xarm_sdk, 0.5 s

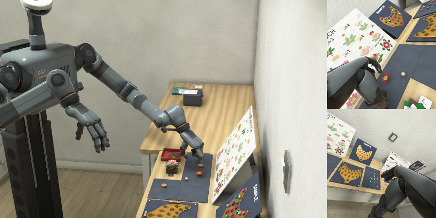R 540 -239 356, 0 0 -100, 100 0 0, 96, tips 17 -13 122, 29 106 123, 6 107 125, -18 107 121. L 641 267 66, -2 1 -100, -100 5 2, 29, tips 17 -15 108, 27 -78 109, 6 -44 75, -13 -40 66. Base. Camera 1413 -1120 967, -51 77 -38, 84 55 -2
right.set_servo_cartesian([539.8, -238.6, 356.2, 180.0, 0.0, 90.0])
right.set_gripper_position(850)
right.move_thumb(16.8, -12.7, 121.9)
right.move_index(29.1, 106.0, 123.5)
right.move_middle(5.6, 107.0, 124.6)
right.move_ring(-18.0, 106.8, 121.1)
left.set_servo_cartesian([640.8, 266.8, 66.3, 179.0, 0.4, -92.9])
left.set_gripper_position(261)
left.move_thumb(16.8, -14.9, 108.2)
left.move_index(26.8, -77.9, 109.4)
left.move_middle(5.6, -43.8, 74.5)
left.move_ring(-13.1, -40.4, 66.3)
base.move(0.0, 0.0, 0.0)

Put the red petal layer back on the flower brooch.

right.set_servo_cartesian([539.9, -238.8, 356.2, 180.0, 0.0, 90.0])
left.set_servo_cartesian([681.0, 273.3, 33.3, 179.7, -0.1, -103.2])
left.set_gripper_position(264)
left.move_thumb(16.9, -14.8, 108.2)
left.move_index(27.1, -78.0, 109.3)
left.move_middle(5.6, -43.8, 74.6)
left.move_ring(-13.2, -40.4, 66.4)
base.move(0.0, 0.1, 0.0)
